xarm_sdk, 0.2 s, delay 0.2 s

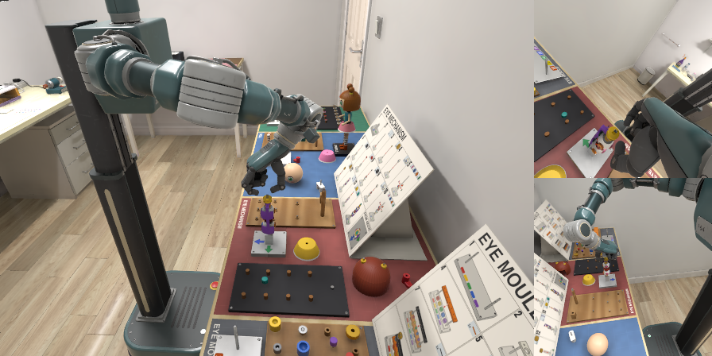R 398 -188 149, -1 -14 -99, -94 -33 5, 16, tips 17 25 107, 17 69 108, 7 44 74, -10 40 65, -22 41 58. Base. Camera 473 -872 615, -8 85 -52, 100 8 -4
arm.set_servo_cartesian([397.5, -188.1, 149.4, 176.9, -7.5, -70.3])
arm.set_gripper_position(146)
arm.move_thumb(17.0, 24.8, 106.6)
arm.move_index(17.1, 68.7, 108.3)
arm.move_middle(6.7, 43.9, 73.8)
arm.move_ring(-10.0, 40.4, 65.4)
arm.move_little(-21.9, 40.5, 57.9)
base.move(0.0, 0.0, 0.0)

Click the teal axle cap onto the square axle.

arm.set_servo_cartesian([383.5, -263.9, 149.1, 172.9, 0.6, -76.8])
arm.move_index(17.1, 68.8, 108.2)
arm.move_middle(6.7, 44.0, 73.9)
arm.move_ring(-10.0, 40.5, 65.9)
arm.move_little(-21.9, 39.5, 58.7)
